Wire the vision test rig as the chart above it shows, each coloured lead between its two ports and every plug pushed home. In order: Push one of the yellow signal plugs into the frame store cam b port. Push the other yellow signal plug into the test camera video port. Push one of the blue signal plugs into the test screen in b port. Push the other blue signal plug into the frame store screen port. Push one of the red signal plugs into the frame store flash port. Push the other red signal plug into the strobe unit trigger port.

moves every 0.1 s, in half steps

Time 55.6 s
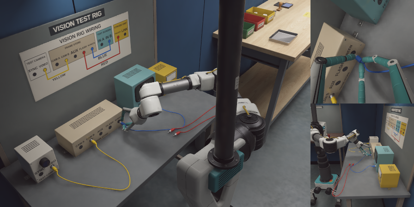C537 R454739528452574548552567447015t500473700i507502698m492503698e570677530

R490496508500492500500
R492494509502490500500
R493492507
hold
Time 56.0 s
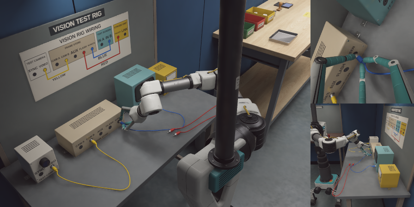C537 R453739530450574546554568450017t500473700i507505698m492505698e571677530

hold
hold
hold
hold
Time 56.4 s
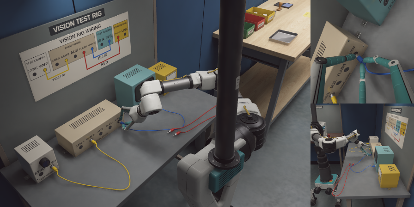C537 R453739530450574545555568450017t500473700i507505698m492506698e571677530

hold
hold
R491498504500500500500
R486498508
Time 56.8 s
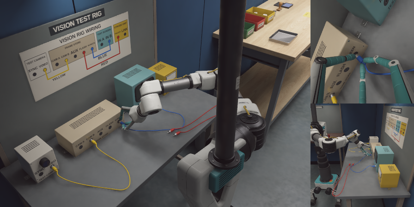C537 R453739530450574545555567450017t500473700i507506698m492506698e571677530

R484496511
R483494513
R483492515
R483492515
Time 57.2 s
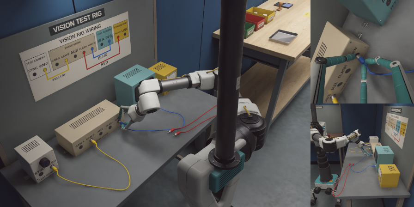C537 R451738531451575545555567450022t500473700i507511698m492511698e570677530

R483494513i482489493m518489493
R488498508m518490493
R498502500t500498500
R506508491
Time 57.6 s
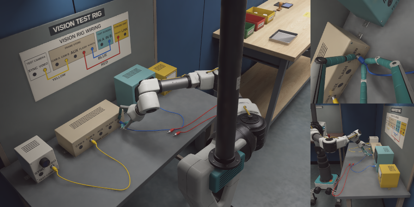C537 R451738531450574545555567450021t500474699i507510698m492510698e570677530

R506508491e512500500
hold
hold
hold
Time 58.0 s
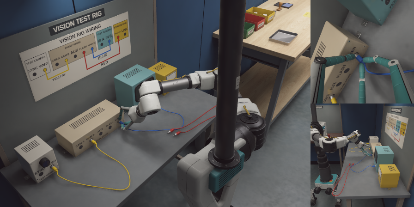C537 R452739531450574545555567450017t500472699i507504698m492504698e570677530

hold
hold
Rt500501500i508505500m492505500
Ri513508499m487508499
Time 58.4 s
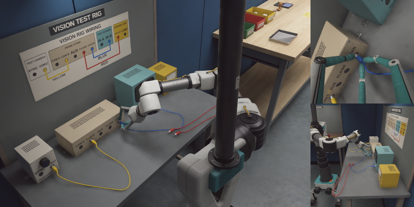C537 R452739531450574545555567450021t500473699i510506698m490506697e570677530

hold
Ri506503501m494503501
Ri497498502m503498502
Ri494496502m506497502
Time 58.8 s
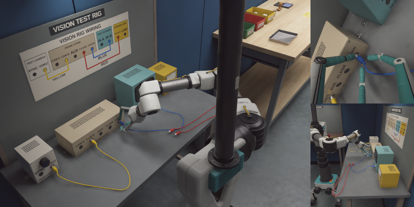C537 R452740531450574545555567450032t500473699i517510699m482510699e570677530

Rm505497501
hold
Rm501499500
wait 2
R508482489
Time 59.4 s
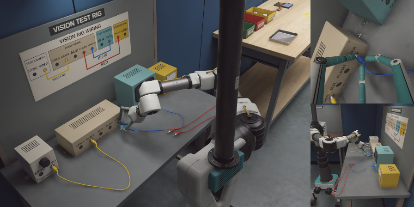C537 R452740531450574545555567450026t500473699i514508699m486508699e570677530

R521464484500498500500
R546450480500484500500
R572450485502468500500
R592466499502450502500
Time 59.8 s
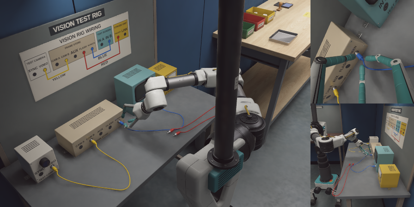C537 R457734528448574543557567453026t500473699i514508699m486508699e580674530

R598482510502440502500
R594494518500434502500
R588498518499434504500
R583500522499438504500
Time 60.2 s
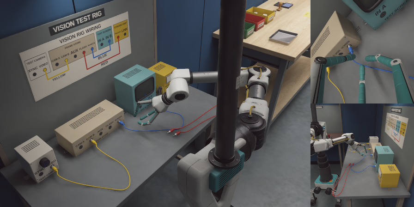C537 R475731529435573518571568480026t500473699i514508699m486508699e610673523

R579500523499440506500
R579500525499440506500
R581500525501436506500
R589502525501434506500
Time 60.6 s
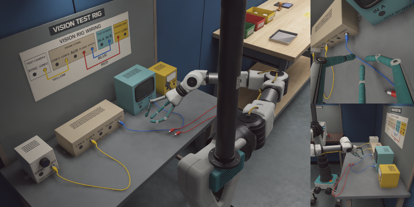C537 R487732531431572496572569503026t500473699i514508699m486508699e625674514

R597508524499432506500
R605514526499434506500
R607522524499442504500
R598526520499454504500
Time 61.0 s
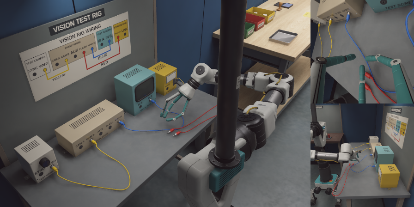C537 R508734535437570466562572533026t500473699i514508699m486508699e629675511

R577522512500468502500
R551516508500480500500
R526508503
hold
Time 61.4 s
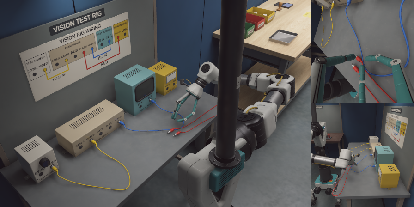C537 R519738537442569457555572541026t500473699i514508699m486508699e630676511

hold
hold
R495502483500506500500
R490510468500514500500
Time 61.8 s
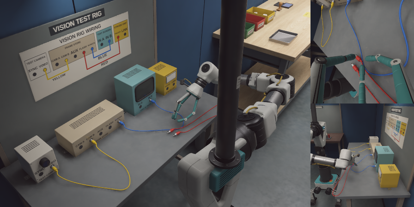C537 R519738537442569457556572541026t500473699i514508699m486508699e630676511

R483518450500522500500
R480524445500528500500
R482530454500524500500
R487532471
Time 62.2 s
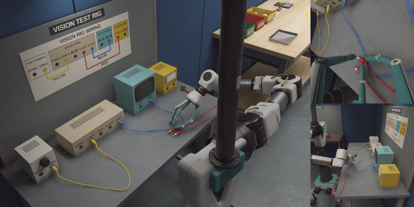C537 R516743529437569466561572532026t500473699i514508699m486508699e636674506

R493528484500506500500
R497522493
hold
hold
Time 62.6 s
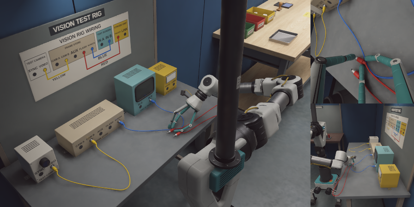C537 R515747528436569468562572531024t500473699i514506699m487506699e636675506

R498502498i500503501m500503501
Ri499505501m500504502
Ri499507502m500506503
Ri499509502m499508503
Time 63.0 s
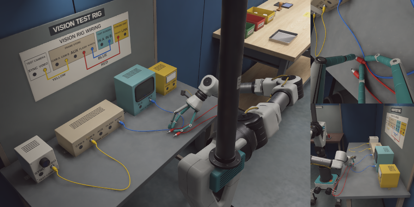C537 R515747528435569468562572531024t500473699i513506699m487506700e636675506

Ri500510502m499509502
Ri500511501m498510501
Ri479493492m520493492
Ri476491490m523491490
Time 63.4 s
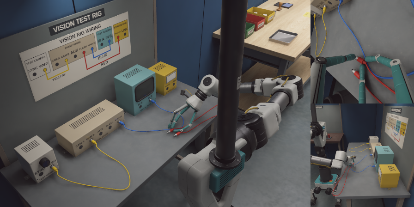C537 R515747528435569468562572531020t500473699i509507699m490507699e636675506

Ri483493493m517493493
Ri483499494m518497494
Rm518499494
hold
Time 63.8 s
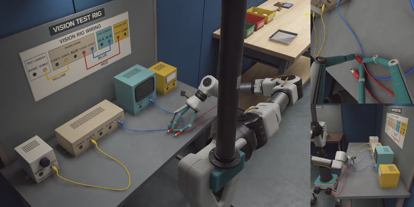C537 R515748528436569468562572531016t500473699i507503697m492503698e636675506

hold
hold
hold
hold
R493478495
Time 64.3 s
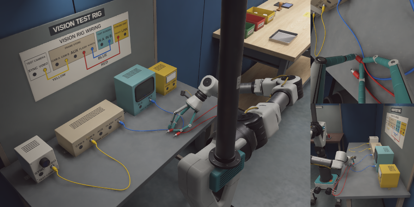C537 R515747528436569468562572531016t500473699i507504697m492503698e636675506

R483458491502502500500
R464434483502508500500
R446426476500518500500
R423440465500536500500
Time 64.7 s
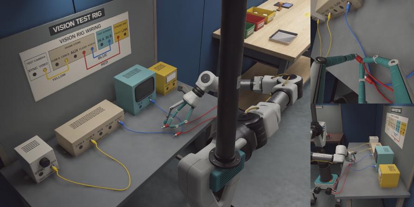C537 R508737525433569473564572526016t500473699i507504698m492504698e636674506

R408462458500550500500
R407480454500556500500
R412486457500554502500e464498528
R418490458500552502500
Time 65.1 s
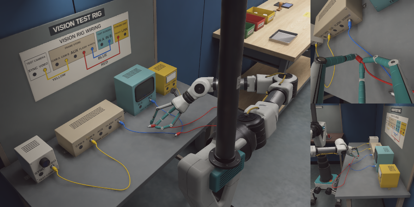C537 R493734520429570493569572507016t500473699i507504698m492504698e632674510

R420492461500550500500
R422494461500550500500
R415496464500552500500
R409494463500556500500e356522565
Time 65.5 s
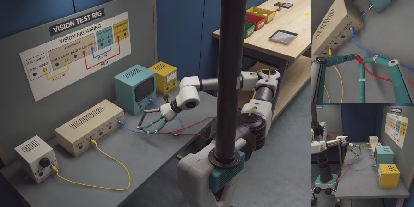C537 R479734515430570514568572486016t500473699i507504698m492504698e617674519

R399492461500562500500
R392492459500566500500
R388498467502564502500
R393516484502554500500
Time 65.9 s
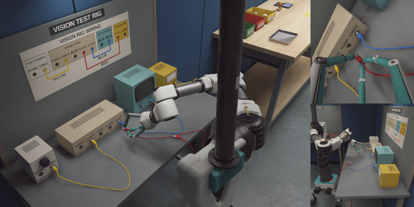C537 R459733510441569541557572460016t500473699i507504698m492504698e580680529

R412530502502538500500
R440536517
R466528518e472512495
R486516512
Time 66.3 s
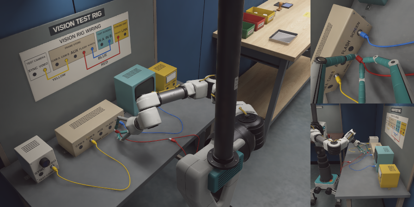C537 R448739513446569548551572453016t500473699i507504698m492504698e561686528

hold
hold
hold
hold
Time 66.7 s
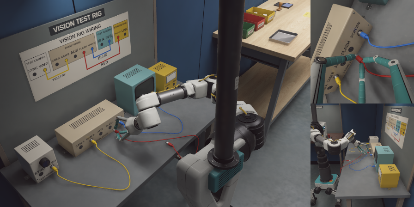C537 R448739514446569548551572454016t500473699i507504698m492504698e561685528

hold
hold
R500498498
hold
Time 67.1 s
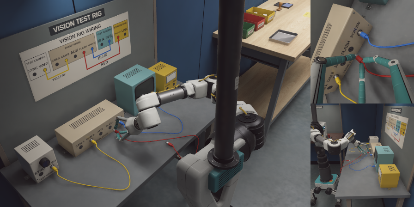C537 R448739514446569548551572454016t500473699i507504698m492504698e561685528

R495498503498504498500
R486498508497508495500
R479496512497510495500
R477496514498510498500
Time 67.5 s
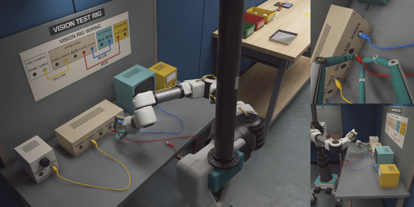C537 R446740516450571549551570450016t500473699i507504698m492504698e558685528

R481496515498506498500
R486496512500500500500
R490494510500494500500
R492492511500490500500
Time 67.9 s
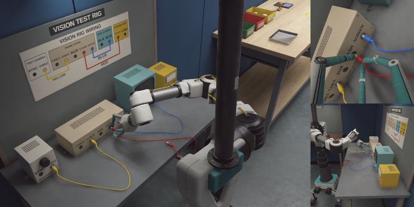C537 R444739518450572548552570450016t500473699i507505698m492504698e556685528

R492492509
hold
hold
R496498499502498500500
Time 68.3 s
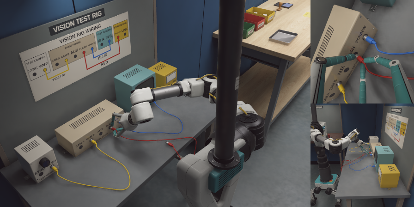C537 R443739519449572547553569451018t500473699i508507698m493506698e558685528

hold
hold
R496496501
R491496504
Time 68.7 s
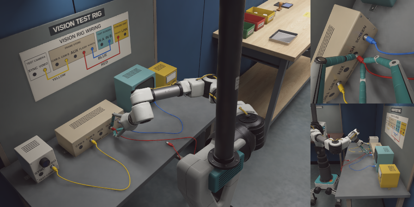C537 R443739519449572547553569452018t500473699i508507698m493506698e558685528

R486494508
R482494509
R481494513
R483492515
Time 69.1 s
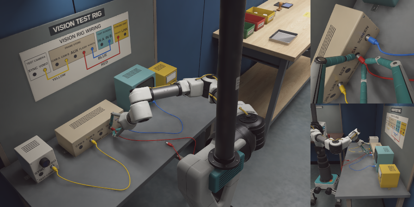C537 R442739520449572546554569452023t500473699i507512698m492511698e557684528

R483492515i483491493m518491493
Ri483489493m518489493
R490498508
R498502500
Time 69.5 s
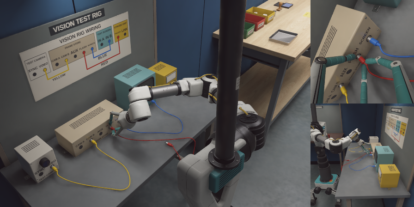C537 R441738520449572546554569452022t500474699i507511698m492511698e556684528

R506508491
R506508491
R503504493
hold
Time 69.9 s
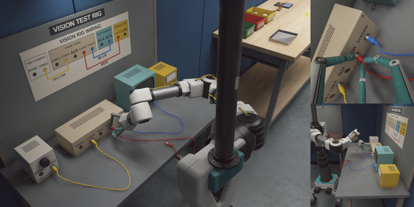C537 R442739519449572547553570452017t500474699i508506698m493505698e557685528

hold
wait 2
Ri507504500m490506500
Ri510506500m488507499
Ri513508500m488507499
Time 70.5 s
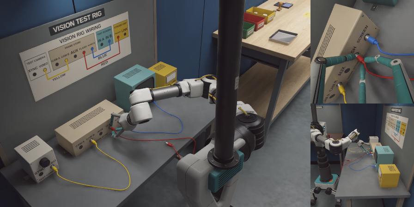C537 R442739519449572547553570452021t500474699i510507697m490507697e557685528

Ri505502501m496502501
Ri497498501m503498502
Ri494496501m505497502
R500498498i496497501m504497501
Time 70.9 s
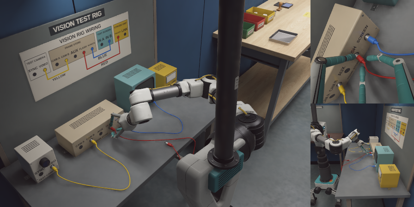C537 R442739519449572547553570452029t500474699i515510699m485509699e557685528

Ri498498501
hold
hold
hold
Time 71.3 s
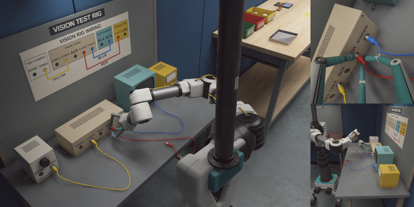C537 R442739519449572547553570452025t500474699i513508699m486508699e557685528

hold
hold
hold
hold
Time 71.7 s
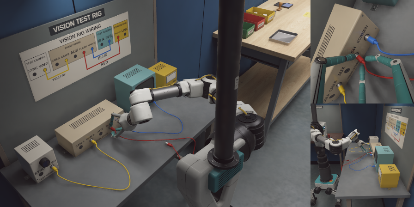C537 R442739519449572547553570452025t500474699i513508700m486508699e557685528

R506486491
R513472486
R523452476e513474506
R532440469e515468507
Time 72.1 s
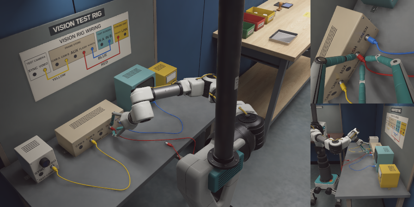C537 R444736518448572547553570452025t500474699i513508700m486508699e558683528

R538434462e515464507
R540436463
R533448467
R525462474
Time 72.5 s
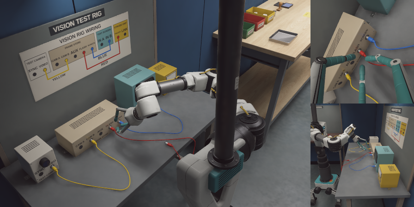C537 R450725512448571547553570452025t500474699i513508700m486508699e560677529

R513478484
R506490491
hold
hold
hold
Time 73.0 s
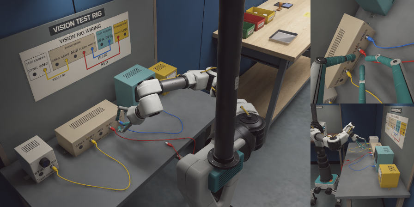C537 R452723510448572547553570452025t500474699i513508700m486508699e560676529

B497498500
B488493500
B476485500
B465477500
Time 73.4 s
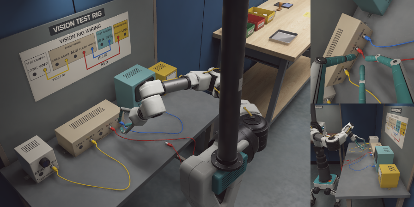C537 R455723509449572547554569452025t500474699i513508699m486508699e566676527

B457472500
B452469500
B450469500
B452471500
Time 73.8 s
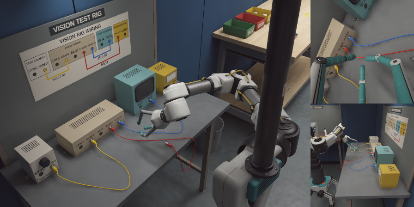C537 R481722502448572547553570452025t500474699i513508700m486508699e589676521

B458475500
B468481500
B479488500
B491495499
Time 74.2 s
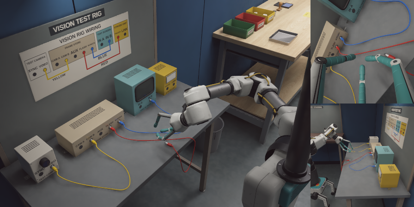C537 R497722497448572547553570452025t500474699i513508700m486508699e604676515

hold
hold
hold
hold
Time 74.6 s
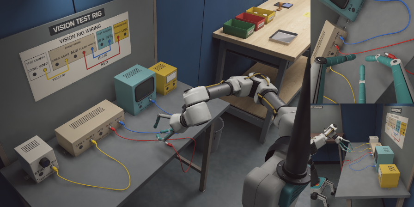C537 R497723496449572547553570452025t500474699i513508699m486508699e604676515

hold
hold
hold
hold
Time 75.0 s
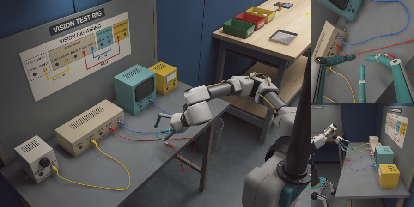C537 R497723496449572547553570452025t500474699i513508699m486508699e605676515

hold
R516506501500492500500
R533516506502484500500
R561530513502470502500
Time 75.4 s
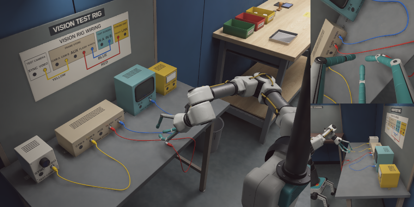C537 R500724497447572545555570454025t500474699i513508699m486508699e610677516

R580542517501460504500
R590552521501458504500
R588556518501464504500
R567548512502474502500
